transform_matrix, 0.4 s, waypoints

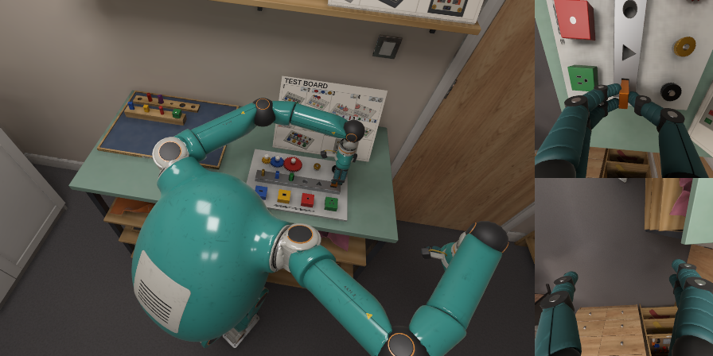R 272 -555 1013, 0 0 -100, 89 46 0, 126, tips 0 -75 146, 12 74 147, -12 74 147. L 498 -160 888, -4 -3 -100, 88 48 -5, 7, tips 0 12 145, 12 -12 147, -12 -12 147. Base. Camera -256 -343 1824, 50 33 -80, 60 -79 5
right matrix: -0.458 0.889 -0.001 0.272 0.889 0.458 0.003 -0.555 0.003 0.000 -1.000 1.013; gripper: 0.126; thumb: 0.000 -0.075 0.146; index: 0.012 0.074 0.147; middle: -0.012 0.074 0.147
left matrix: -0.478 0.877 -0.045 0.498 0.878 0.478 -0.026 -0.160 -0.001 -0.052 -0.999 0.888; gripper: 0.007; thumb: 0.000 0.012 0.145; index: 0.012 -0.012 0.147; middle: -0.012 -0.012 0.147
base: 0.000 0.000 0.000

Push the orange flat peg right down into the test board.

right matrix: -0.458 0.889 -0.001 0.272 0.889 0.458 0.003 -0.555 0.003 0.001 -1.000 1.013
left matrix: -0.482 0.875 -0.039 0.498 0.876 0.481 -0.031 -0.161 -0.008 -0.049 -0.999 0.885; gripper: 0.000; thumb: 0.000 -0.001 0.139; index: 0.012 -0.001 0.142; middle: -0.012 -0.002 0.142
